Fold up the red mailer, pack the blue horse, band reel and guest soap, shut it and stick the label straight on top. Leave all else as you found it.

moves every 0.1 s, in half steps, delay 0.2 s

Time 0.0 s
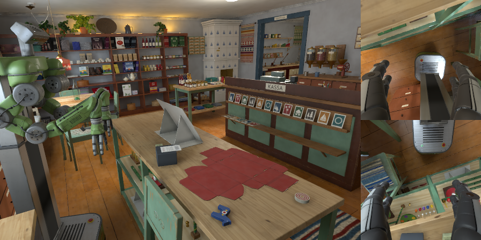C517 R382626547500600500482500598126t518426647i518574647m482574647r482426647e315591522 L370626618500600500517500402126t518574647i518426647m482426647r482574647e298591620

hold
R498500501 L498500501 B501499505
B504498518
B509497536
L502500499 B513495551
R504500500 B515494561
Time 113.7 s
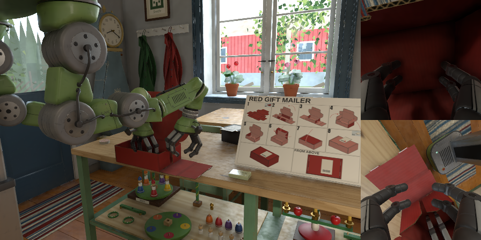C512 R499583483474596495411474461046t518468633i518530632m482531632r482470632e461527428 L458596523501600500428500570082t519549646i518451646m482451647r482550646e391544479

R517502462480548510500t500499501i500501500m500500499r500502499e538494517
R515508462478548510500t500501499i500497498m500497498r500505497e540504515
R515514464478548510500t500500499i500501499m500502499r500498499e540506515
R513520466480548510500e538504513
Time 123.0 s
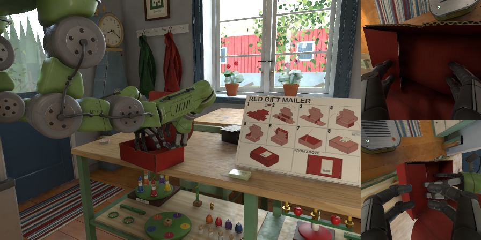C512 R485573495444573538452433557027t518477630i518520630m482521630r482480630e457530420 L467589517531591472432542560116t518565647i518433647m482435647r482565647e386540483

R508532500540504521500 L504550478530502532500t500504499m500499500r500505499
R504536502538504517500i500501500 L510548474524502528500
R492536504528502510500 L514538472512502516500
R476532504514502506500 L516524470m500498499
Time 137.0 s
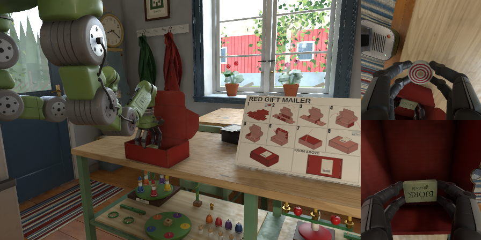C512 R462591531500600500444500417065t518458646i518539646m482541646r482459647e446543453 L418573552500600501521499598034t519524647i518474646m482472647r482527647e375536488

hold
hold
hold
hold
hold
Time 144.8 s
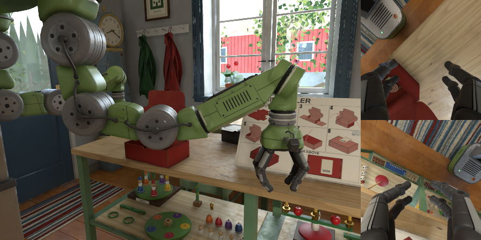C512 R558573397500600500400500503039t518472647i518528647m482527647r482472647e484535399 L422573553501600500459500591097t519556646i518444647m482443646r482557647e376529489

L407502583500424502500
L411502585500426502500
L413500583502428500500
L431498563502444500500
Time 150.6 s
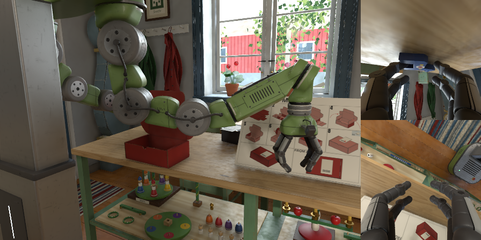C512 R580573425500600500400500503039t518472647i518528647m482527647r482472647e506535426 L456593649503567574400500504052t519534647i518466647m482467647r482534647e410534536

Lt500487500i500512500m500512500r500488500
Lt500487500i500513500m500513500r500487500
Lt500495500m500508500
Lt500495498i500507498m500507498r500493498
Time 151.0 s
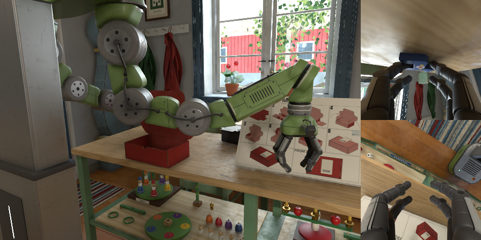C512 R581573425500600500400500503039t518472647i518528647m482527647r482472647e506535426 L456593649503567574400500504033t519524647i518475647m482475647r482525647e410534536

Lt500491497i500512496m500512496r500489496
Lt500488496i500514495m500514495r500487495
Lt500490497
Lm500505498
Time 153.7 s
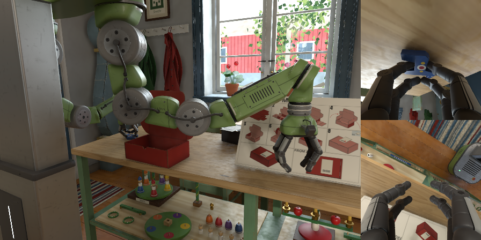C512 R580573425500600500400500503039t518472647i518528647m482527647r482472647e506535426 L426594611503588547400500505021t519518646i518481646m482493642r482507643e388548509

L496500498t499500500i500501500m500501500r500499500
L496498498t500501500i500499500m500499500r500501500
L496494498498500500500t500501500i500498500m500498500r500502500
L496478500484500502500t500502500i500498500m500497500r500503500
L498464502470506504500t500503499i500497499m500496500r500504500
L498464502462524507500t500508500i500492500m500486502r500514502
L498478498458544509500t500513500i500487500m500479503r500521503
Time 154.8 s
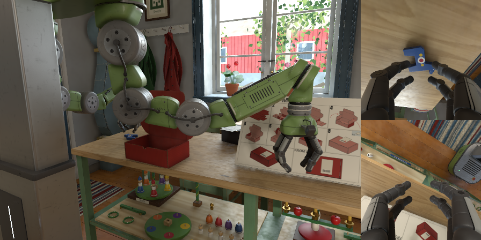C512 R581573425500600500400500503039t518472647i518528647m482527647r482472647e506535426 L426587611503599515406498534049t519533647i518468646m482473645r482527646e393534527

L500498490490576506500t500513500m500484500r500516500
L502498490496576502500i500493500
L502500490500576500500m500496500
L502502488500578500500
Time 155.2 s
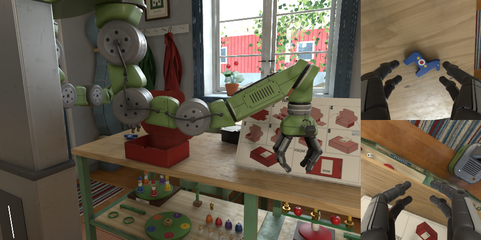C512 R580573425500600500400500503039t518472647i518528647m482527647r482472647e506535426 L427586609500600500438500578094t519555647i518445647m482447646r482553647e396529534

L502502488500578500500
Re514496512 L500502490500572500500e516508522
L498502492500546500500
hold
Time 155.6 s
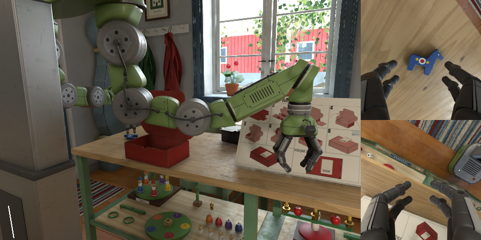C512 R580573425500600500400500503039t518472647i518528647m482527647r482472647e506535426 L428586608500600500490500600098t519557647i518443647m482443646r482557647e396531534

hold
hold
L498520496t500495500i500503500m500503500r500497500
L498538496t500492500i500505500m500505500r500495500
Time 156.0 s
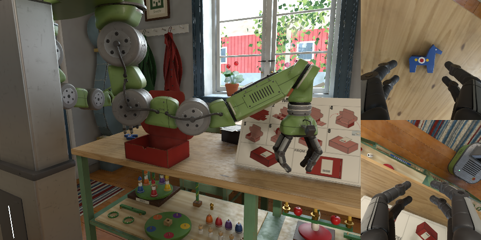C512 R580573425500600500400500503039t518472647i518528647m482527647r482472647e506535426 L428586608500600500511500599098t519557647i518443647m482443646r482557647e396533534

L498546496t500493500m500505500
L498542496502500498500t500498500i500505500m500505500r500495500
L496532496i500505500m500506500r500495500
L494518494t499500500i500505500r500495500
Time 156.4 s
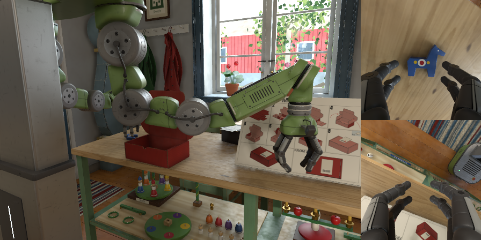C512 R580573425500600500400500503039t518472647i518528647m482527647r482472647e506535426 L429592608500600499511501599088t519550647i518447647m482447646r482553647e397535534

Lt500498500i500505500m500505500r500495500
L496502494t500497500i500505500m500505500r500495500
Lt500496500i500505500m500505500r500495500
Lt500496500i500505500m500505500r500495500
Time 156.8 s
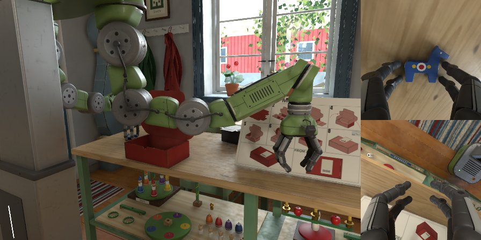C512 R580573425500600500400500503039t518472647i518528647m482527647r482472647e506535426 L429596608500600500511500599083t518550647i518451646m482453646r482548647e396537533

Li500505500m500505500r500495500
Lt500497500i500505500m500505500r500495500
Lt500496500i500505500m500505500r500495500
Lt500495500i500505500m500501500r500499500
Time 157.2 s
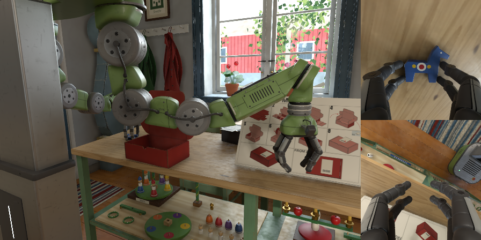C512 R581573425500600500400500503039t518472647i518528647m482527647r482472647e506535426 L429596608500600500511500599074t518546647i518456646m482458646r482542647e396537533

Lt500495500i500505500r500501500
Lt500499500i500503500m500503500r500497500
R492500506500498500500 L496496496t500495499i500509499m500509499r500491499
R471500548500486500500e488496532 L496470496t500492499i500514498m500515498r500485498e514482524
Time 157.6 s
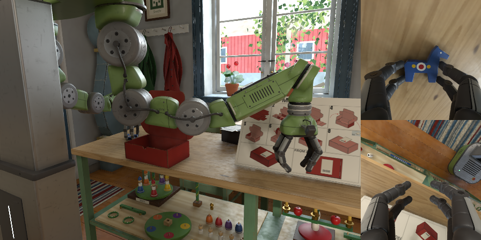C512 R580573425500600500400500503039t518472647i518528647m482527647r482472647e506535426 L429596608500600500511500599067t518542647i518459646m482459646r482542647e396537533

R449498593500472500500 L496438492t500490499i500515498m500515498r500484498
R438498617500466500500 L498414474r500485498
R442500621500466500500 L501408452
R452500623500466500500 L507422428
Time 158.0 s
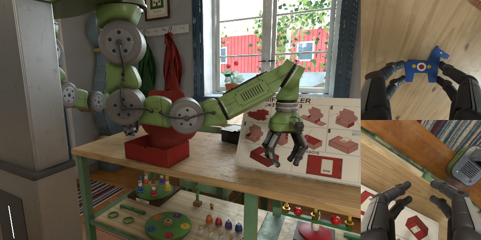C512 R574572438500600500401500490039t518472647i518528647m482527647r482472647e500535430 L429588607500600501511499599065t518542646i518460646m482461646r482540646e396536533

R458502625502466502500 L511446410
R456502625502466502500 L514474394498502500500
R450502623502466500500 L514494386
R436500615502466500500 L512504390
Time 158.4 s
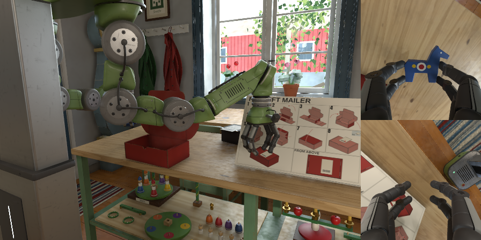C512 R564572468500600499407500462039t518472647i518528647m482527647r482472647e493535441 L431572589501600502511498599065t518542646i518460646m482461646r482540646e394532519

R420500609502464500500 L509504402
R412500601500466502500 L503504438
R413500597500468502500 L498506474
R423502595502468500500
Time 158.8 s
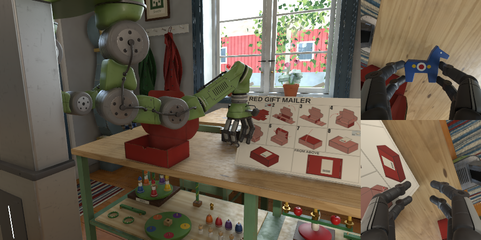C512 R551573489501600499418500443039t518472647i518528647m482527647r482472647e488535447 L434572571501600502511498599065t518542646i518460646m482461646r482540646e391534507

R437502589502472500500e497468546 Le516480524
R461502553502482502500 L498502496498500500500
R484500514
hold
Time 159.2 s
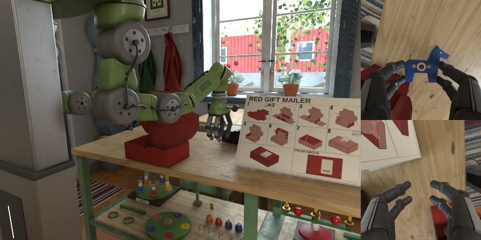C512 R536573510500600499433500426039t518472647i518528647m482527647r482472647e482531454 L434573571501600500512500599065t518542646i518460646m482461646r482540646e391532506

hold
hold
hold
R498502496
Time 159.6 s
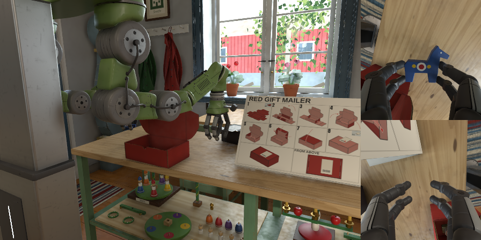C512 R536572510500600500433500426039t518472647i518528647m482527647r482472647e482531454 L434573570501600500512500599065t518542646i518460646m482461646r482540646e391532506

R500504494 L498502496
R498502494
hold
hold
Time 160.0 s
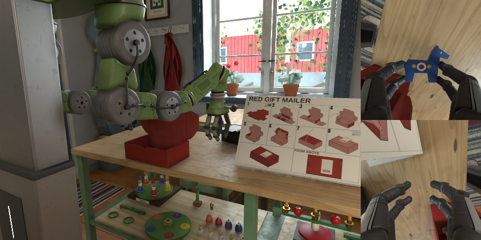C512 R537573510500600500433500426039t518472647i518528647m482527647r482472647e482531454 L434573571501600500512500599065t518542646i518460646m482461646r482540646e391532506

hold
B496499500
B485498500
B470496500
B456494500
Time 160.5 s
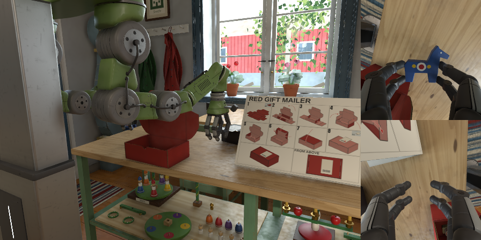C512 R536573509500600500433500426039t518472647i518528647m482527647r482472647e481531451 L434573570500600500512500599065t518542646i518460646m482461646r482540646e390532503

B447492500
B444492500
B448493499
B456494499
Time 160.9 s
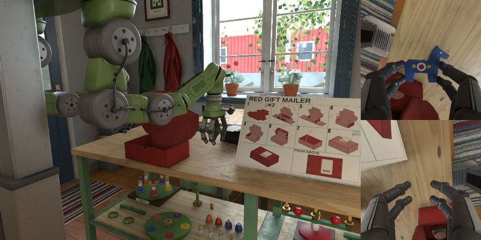C512 R530573494500600500433500426039t518472647i518528647m482527647r482472647e475531437 L427573555501600500512500599065t518542646i518460646m482461646r482540646e383532489

B470496500
B486498501
hold
hold
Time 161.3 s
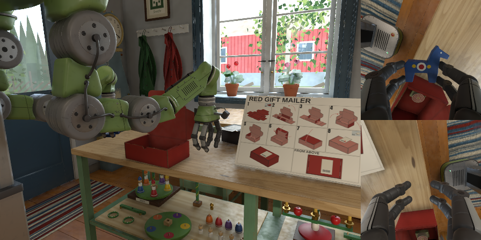C512 R522572474500600500433500426039t518473647i518528647m482527647r482472647e468531420 L419572535501600500512500599065t518542646i518460646m482461646r482540646e376533472

hold
hold
hold
R494498490
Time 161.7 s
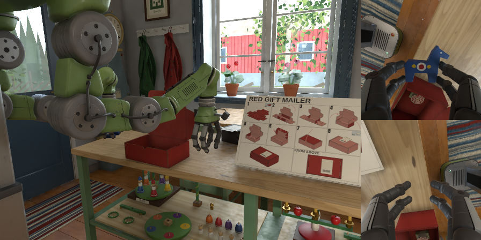C512 R522573477500600499433499426039t518473647i518528647m482527647r482472647e468531420 L420574538500600500512500599065t518542646i518460646m482461646r482540646e376532472

hold
hold
hold
hold
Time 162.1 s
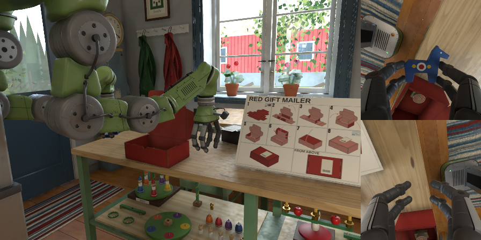C512 R522572475500600500433500426039t518473647i518528647m482527647r482472647e468531419 L419573536501600500512500599065t518542646i518460646m482461646r482540646e376532472

L548498479500512500500
L601496462500524500500
L627498456502530500500
L629500456500530500500
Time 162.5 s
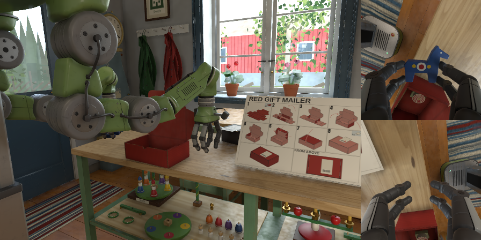C512 R522573476500600500433500426039t518473647i518528647m482527647r482472647e468531419 L423573536501600500515500599065t518542646i518460646m482461646r482540646e378532472

L627500456500530500500
L625500456500530498500
L621500458500530498500
L617498458500528498500
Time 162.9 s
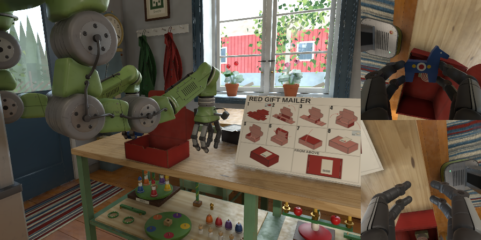C512 R522573476500600500433500426039t518473647i518528647m482527647r482472647e468531419 L451573527499600500536501593065t518542646i518460646m482461646r482540646e392529475

L611496460500526496500
R496500496 L597496463502524496500
L558498475502516498500
hold
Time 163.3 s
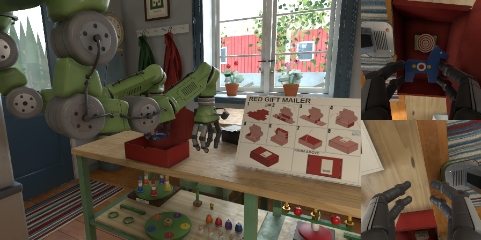C512 R522573476500600500433500426039t518473647i518528647m482527647r482472647e468531419 L479573518499600500556501583065t518542646i518460646m482461646r482540646e413522477

L494500496
hold
L492506496
L494546496
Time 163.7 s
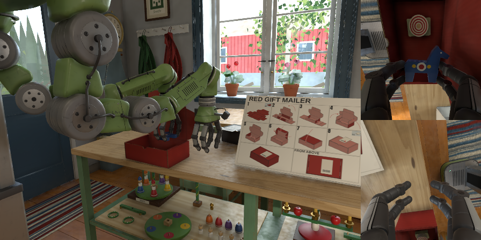C512 R522573475500600500433500426039t518473647i518528647m482527647r482472647e468531419 L485572517499600500560500580065t518542646i518460646m482461646r482540646e415521477

L492586494
L490590496500500498500
L492574496
L492556496
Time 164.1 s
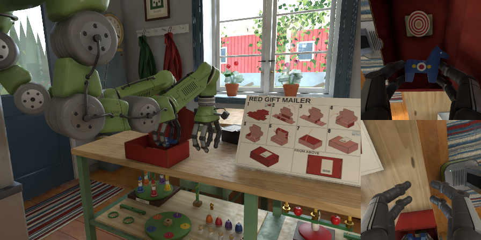C512 R522573475500600500433500426039t518473647i518528647m482527647r482472647e468531419 L484584516499600500560500580065t518542646i518460646m482461646r482540646e414528476

L492542496
L492522496
hold
hold
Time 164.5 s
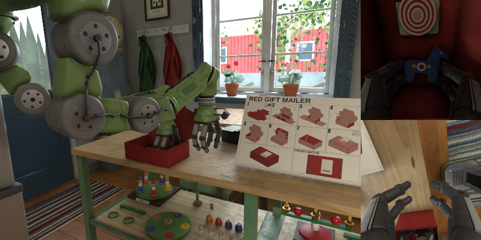C512 R522572476500600500433500426039t518473647i518528647m482527647r482472647e468531419 L484595517500600500560500580065t518542646i518460646m482461646r482540646e414532476

hold
L494500496
Lt500495500i500507500m500507500r500493500
L494498496t500499500i500501500m500501500r500499500
L494496496t500501500i500499500m500499500r500501500
L494494496t500502500i500499500m500499500r500502500
